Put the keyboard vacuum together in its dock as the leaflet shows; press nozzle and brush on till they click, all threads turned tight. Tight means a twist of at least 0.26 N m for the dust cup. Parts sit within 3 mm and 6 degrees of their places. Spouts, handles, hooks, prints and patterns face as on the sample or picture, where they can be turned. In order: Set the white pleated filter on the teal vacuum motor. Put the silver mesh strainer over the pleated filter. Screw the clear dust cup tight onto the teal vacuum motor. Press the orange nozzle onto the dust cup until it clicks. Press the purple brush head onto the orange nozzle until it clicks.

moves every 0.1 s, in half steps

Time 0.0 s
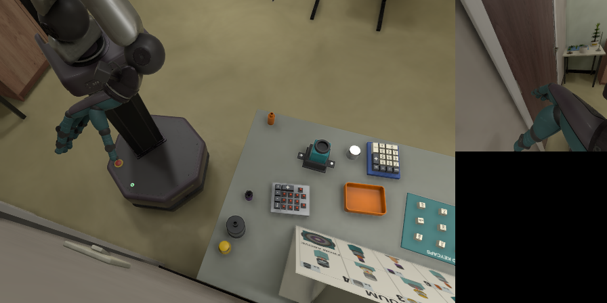C563 R413632319485564425401496516096t515488623i521606624m504606625r487607622l472604602e406539399

R498500501
hold
Ri501500500r500489501l500498501
R496498500i502500500m501500500r500458494l502476507
R496498500i502500500m502500500r502437467l506446496
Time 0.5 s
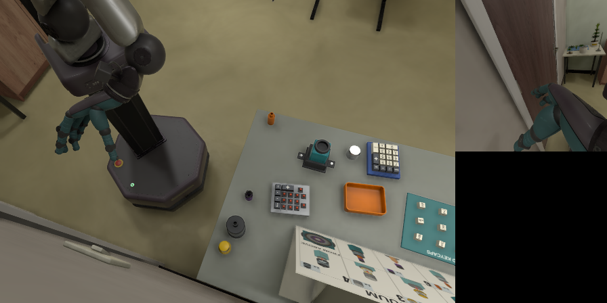C563 R413632319485564425401496516096t515488623i522605624m504606625r487577620l473589608e406539398

Rm502500500r503449447l507439468
Rr502477457l505461455
Rl501489465
Rr500500496l500501484
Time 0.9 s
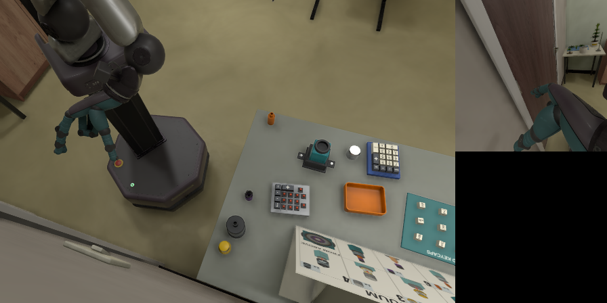C563 R413632319485564425401496516096t515488623i523606624m506606625r490540571l478538564e406539399

Rr500500498l500501494
Rr500501495l501500497 B500503500
Rr500501496 B502512500
Rr500500498 B503524500
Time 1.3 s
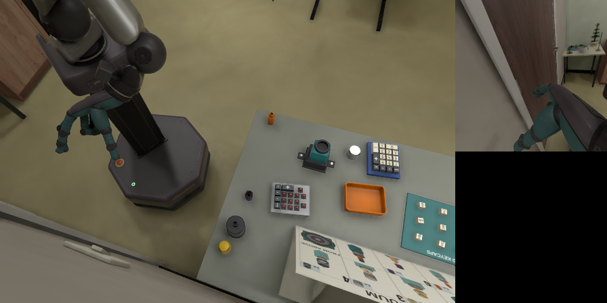C563 R415632320485564425401497516096t515488623i523606624m506606625r490540567l479539560e408539399

Rr500500499 B505537500
B506547500
B508555500
B508561500
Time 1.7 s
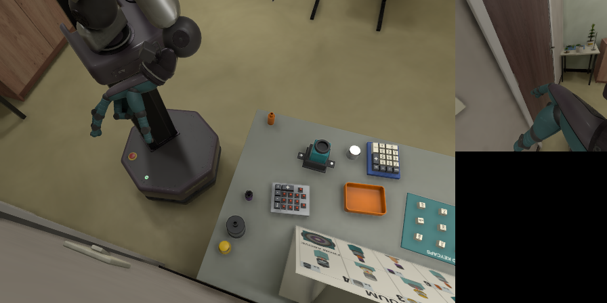C563 R434632331485564425401496516096t515488623i523606624m506606625r490540566l479539560e424539408

B509565500
B509567500
B509566500
B508562500
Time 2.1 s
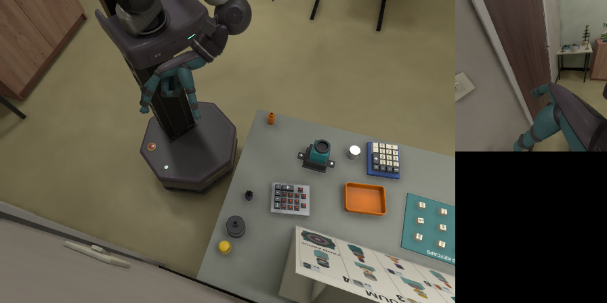C563 R459632345485564425401496516096t515488623i523606624m506606625r490540566l479539560e448539422

B507556500
B507549500
B506540500
B504529500
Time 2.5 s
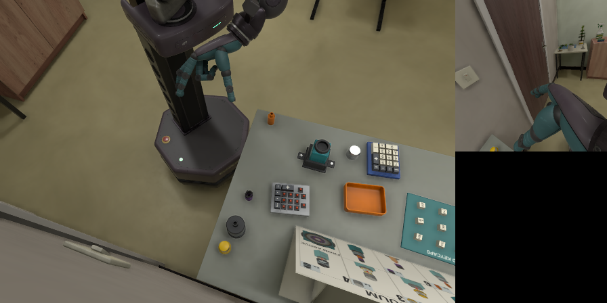C563 R476632354485564425401496516096t515488623i523606624m506606625r490540566l479539560e467539433

B502517500
hold
hold
hold
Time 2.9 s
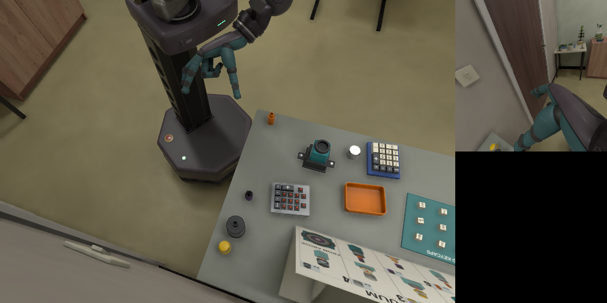C563 R477632355485564425401496516096t515488623i523606624m506606625r490540566l479539560e471539435

hold
hold
hold
hold
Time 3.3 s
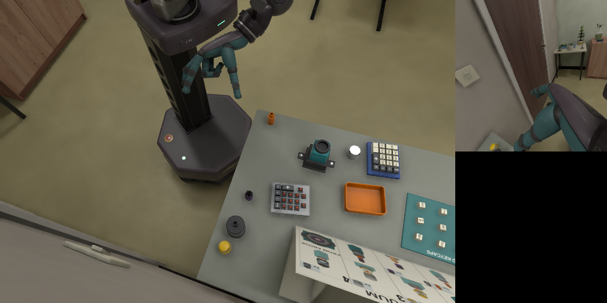C563 R478632356485564425401496516096t515488623i523606624m506606625r490540566l479539560e471539435

hold
R499488487500496500500t500509501i500488501m500491500
R502476471500490500500t500512501i500485501m500488500
R506454446503484501500t500513501i501487500m500488500
R507440424504478502500t500512500i501489500m500488500
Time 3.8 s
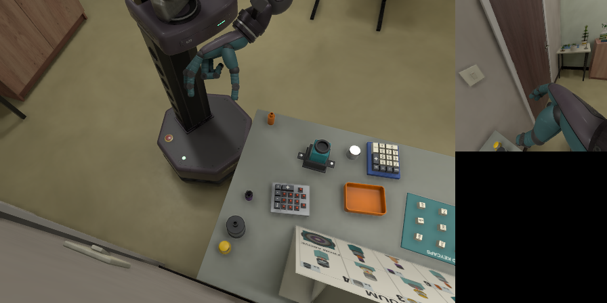C563 R479629352488565425401496512078t515499624i523591625m506595625r490540566l479539560e469539435

R511426403504472502500t500513500i500488500m500488500
R511420392504466502500t500512500i500488500m500488500
R513420382504462502500t500512500i500490500m500488500
R511422378504458502500t500509500i500495500m500493500
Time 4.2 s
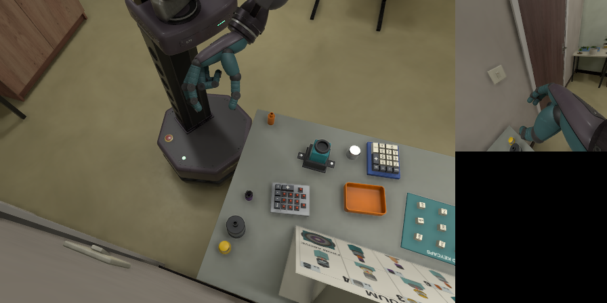C563 R482617334501567426400494494049t515514624i524577625m506580625r490540566l479539560e465538435

R509432375504454502500t500502500i500497500m500495500
R506444379505452504500t500502500m500497500
R504462382505450504500t500503500i500497500l500500499
R500480392505450504500t501514498i499492499m500493498r500500498l500501498
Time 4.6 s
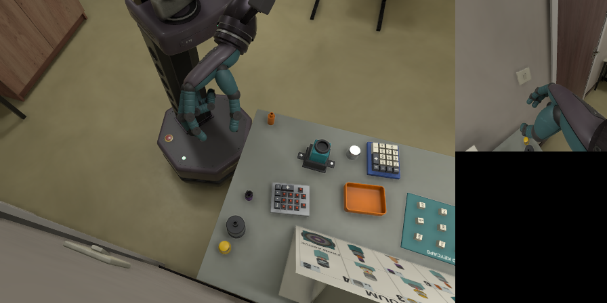C563 R484607314518570430405493468040t515519624i524574625m506575625r490540566l479539560e464538432

R497502403506450503500t500504499i500498499m500497499r500500499l500501500
R491522413506450503500t500498500i500502500m500501500r500500501l500500501
R488542424505448501500r500500501
R485562435505448501500
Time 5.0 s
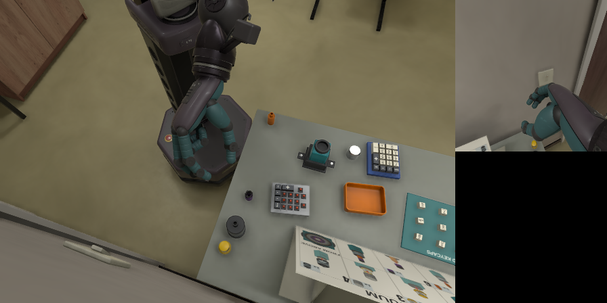C563 R484610298535573441419493442036t515522624i524573625m506573625r490540566l478539560e464540424

R482584448505450501500
R478604457505450501500
R473622469506452503500
R472634479505452501500
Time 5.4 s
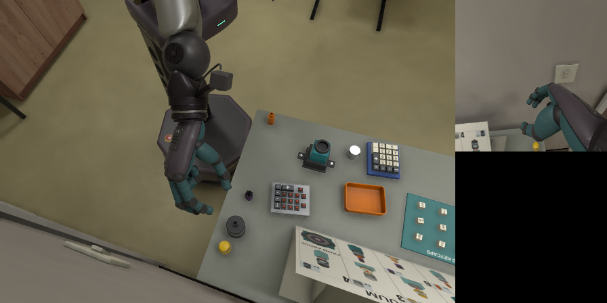C563 R481625291549575456439494421038t515520624i524573625m506574625r490540566l478539560e461544411

R471642489505456501500e507552408
R472644495505460501500e513562407
R473642497504464502500e505568405
R471642498504466502500e497578403
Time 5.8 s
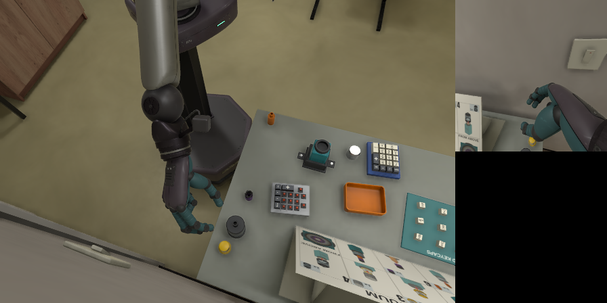C563 R477649289556577471460496409038t515520624i524573625m506574625r490540566l478539560e462554396

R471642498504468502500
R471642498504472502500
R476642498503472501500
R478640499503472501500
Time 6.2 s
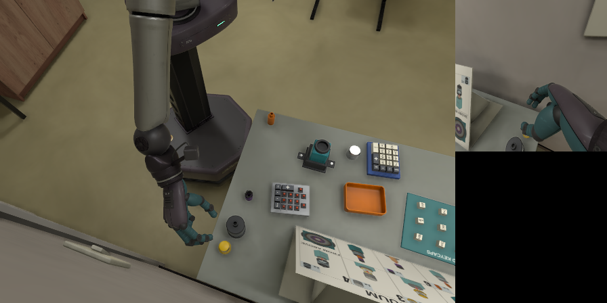C563 R473673289559579483477497403038t515520624i524573625m506574625r490540566l478539560e460568380

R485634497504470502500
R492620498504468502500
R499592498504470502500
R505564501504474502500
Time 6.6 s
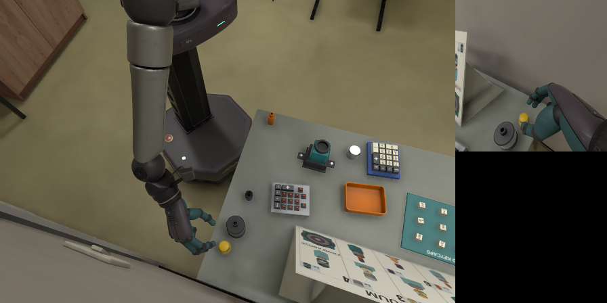C563 R471694289560580496495499400038t515520624i524573625m506574625r490540566l478539560e456585369

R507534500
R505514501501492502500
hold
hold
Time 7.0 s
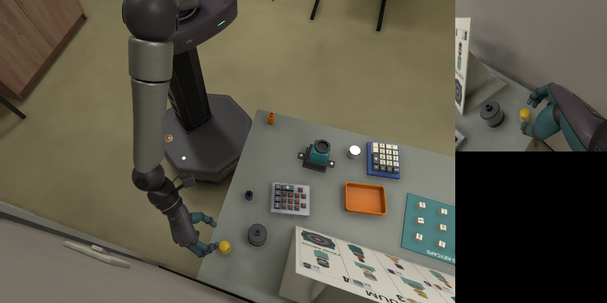C563 R472699289560580502502501400038t515520624i524573625m506574625r490540566l478539560e455590367

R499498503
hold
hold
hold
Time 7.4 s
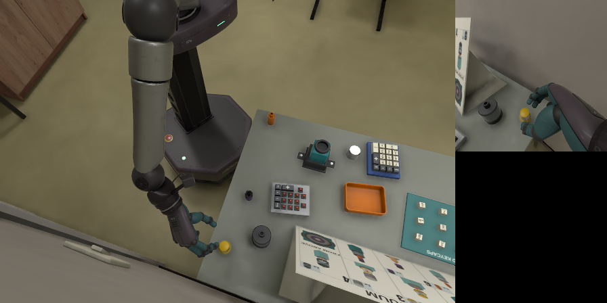C563 R472699289559580502502501400038t515520624i524573625m506574625r490540566l478539560e455590367

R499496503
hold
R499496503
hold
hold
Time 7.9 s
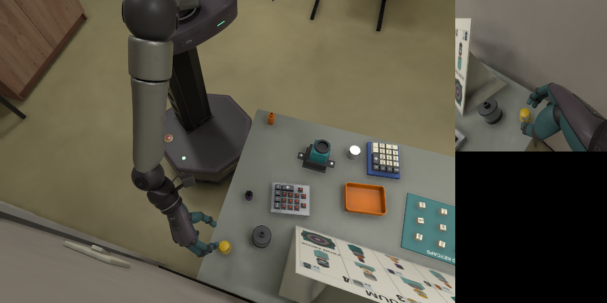C563 R472699289559580501502501400038t515520624i524573625m506574625r490540566l478539560e455589367

R496508493499500498500
R494522482
R498542476
R507554473
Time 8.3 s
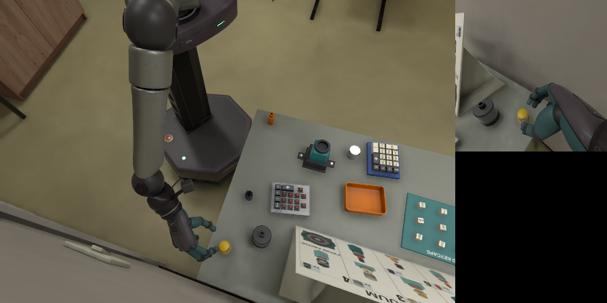C563 R472703286560580501502500400038t515520624i524573625m506574625r490540566l478539560e454593365

R520558482
R530552492t500505500i500496500m500496500
R530540499
R524530502t500505500i500495500m500496500
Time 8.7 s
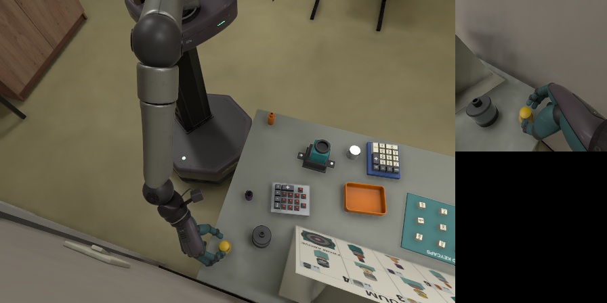C563 R476712284560580501502500400030t515524624i524570625m506571625r490540566l478539560e455602363

R513516502t500504500i500496500m500496500
Rt500503500i500496500m500496500
R501500502t500503500i500495500m500496500
Rt500499500i500501500m500496500
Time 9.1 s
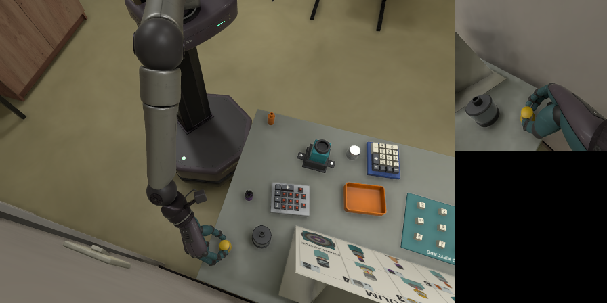C563 R477713284560580501502500400024t515527624i524566626m506566625r490540566l478539560e456604363

Ri500501500m500496500
Rm500496500
Rm500495500
Rm500498500
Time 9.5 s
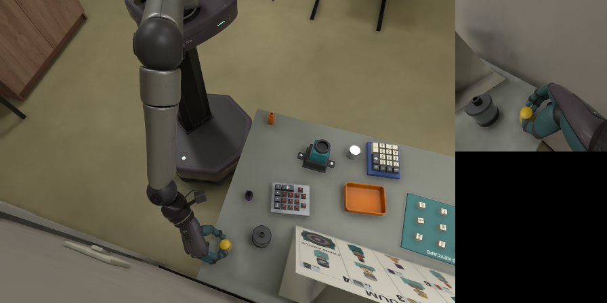C563 R477713284560580501502500400024t515525624i524567626m506562625r490540566l478539560e456604363

Rt500505499i500497499l501500499
Rt500508498i500496499m500499499r500500497l501500497
R499488503
R502472503500502500500t500507499m500497499r500500497l501500497
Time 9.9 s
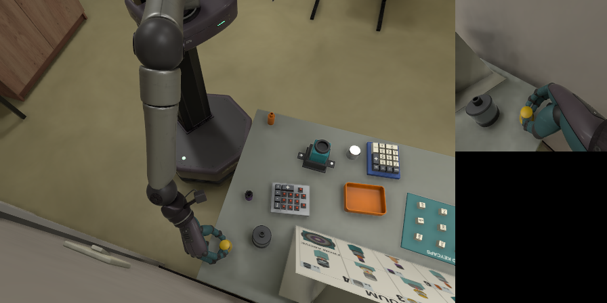C563 R477713284560580501502500400021t515528624i524566625m506562625r490540563l479539557e456604363

R510446510500504500500t501507499i499496499m500496498r500500497l501500497
R523422519500506500500t501508499i499495499m500495498
R535398528500506500500r500500497l500500498
R546382536500508500500t501510498i499494499m500494498r500500497l500500498e538390550
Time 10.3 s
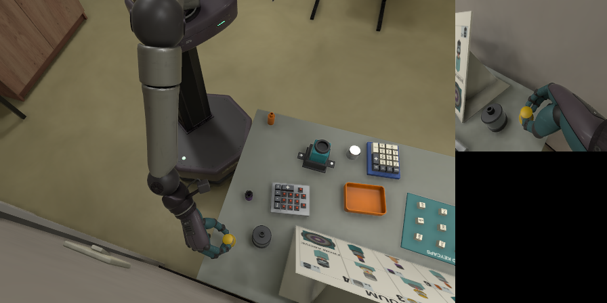C563 R481700287560580499498500400021t515528624i524565625m506562625r490540560l479539554e458593366

R552376542500508500500l500500498
R558374545500508500500t501512497i499493499m500494498r500501498l500501498
R557374546500508500500t501514496i499493498m500493497r500501498
R556372544500508500500l500501499
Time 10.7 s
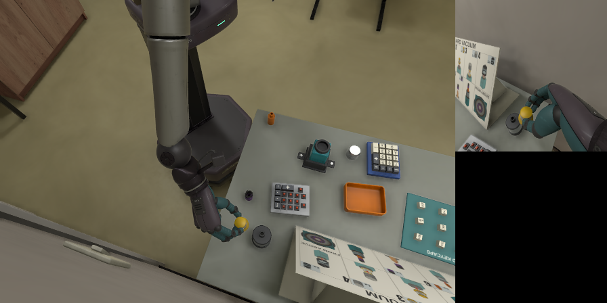C563 R490679293560580496493500400020t515528624i524565625m506561625r490541558l479540552e464573377

R556372544500508500500r500501499l500501499
R557374546500508500500l500501499
R559376547500508500500
R561378550500508500500r499501499l500501499
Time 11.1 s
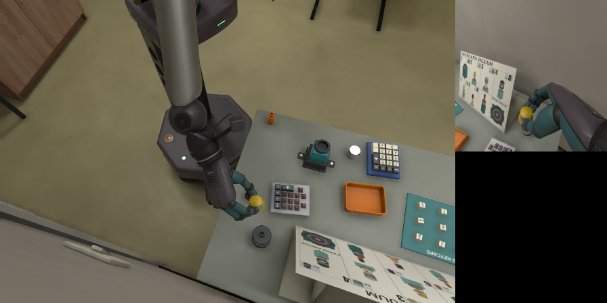C563 R500658301559580493488500401020t515528624i524565625m506561625r490541557l478541551e466558392

R566384554500510500500
R573390562500510500500
R580410571500512500500
R586434582500514500500
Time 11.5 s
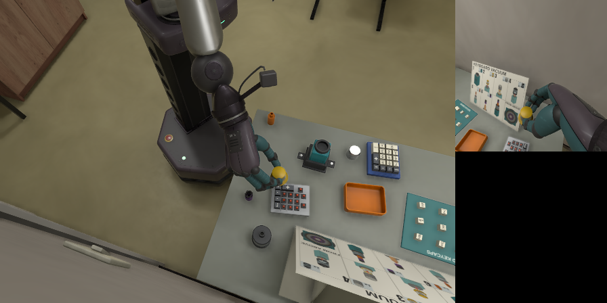C563 R512641311559580489482500402020t515528624i524565625m506562625r490542556l478542551e466547409

R580468579500514500500e504476560
R566498566502512499500e480488521
R548518551502508499500e466498489
R536526542500508500500
